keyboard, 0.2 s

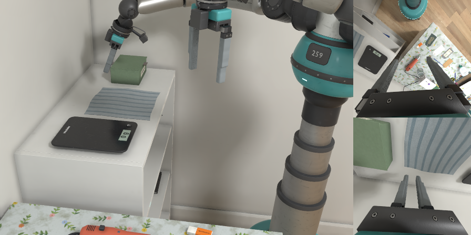R -228 528 1317, -36 93 3, -4 2 -100, 20. L 76 320 802, 0 100 0, 62 0 -79, 80. Camera 881, 2 48 88, 100 -4 0

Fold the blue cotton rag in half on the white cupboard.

R> a13 f31 w14 e3 j2
